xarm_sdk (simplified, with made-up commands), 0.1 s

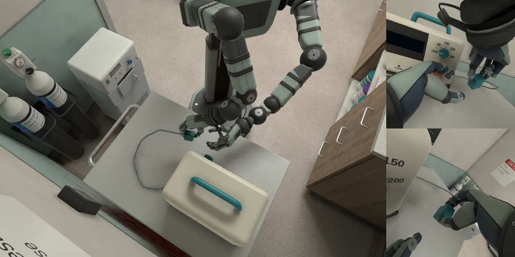R 493 -340 1051, 8 -27 -96, -36 -91 22, 30, tips 13 18 104, 20 61 105, 6 61 105, -9 36 48. L 518 -266 1035, -30 -91 -29, -91 36 -19, 48, tips 12 -9 104, 20 -69 105, 5 -70 105, -9 -34 55. Camera 850 -389 1910, -40 7 -91, 24 97 -3
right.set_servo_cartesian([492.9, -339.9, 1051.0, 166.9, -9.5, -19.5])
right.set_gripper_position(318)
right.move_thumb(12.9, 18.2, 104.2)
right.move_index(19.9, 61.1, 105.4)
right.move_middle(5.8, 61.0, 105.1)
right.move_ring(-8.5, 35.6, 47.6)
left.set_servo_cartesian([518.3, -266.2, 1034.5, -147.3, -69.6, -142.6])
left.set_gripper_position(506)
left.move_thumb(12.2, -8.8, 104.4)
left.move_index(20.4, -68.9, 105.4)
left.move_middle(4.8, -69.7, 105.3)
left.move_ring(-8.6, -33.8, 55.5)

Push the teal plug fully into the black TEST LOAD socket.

right.set_servo_cartesian([489.6, -358.0, 1062.4, 160.9, -6.9, -12.6])
right.set_gripper_position(161)
right.move_thumb(15.2, 43.7, 95.9)
right.move_index(18.8, 46.1, 102.0)
right.move_middle(4.5, 46.9, 100.6)
right.move_ring(-8.5, 34.8, 48.1)
left.set_servo_cartesian([521.2, -257.2, 1037.6, -147.4, -69.6, -142.6])
left.set_gripper_position(510)
left.move_thumb(12.6, -8.4, 104.3)
left.move_index(20.3, -69.1, 105.4)
left.move_middle(4.7, -70.3, 105.3)
left.move_ring(-8.7, -33.8, 55.6)
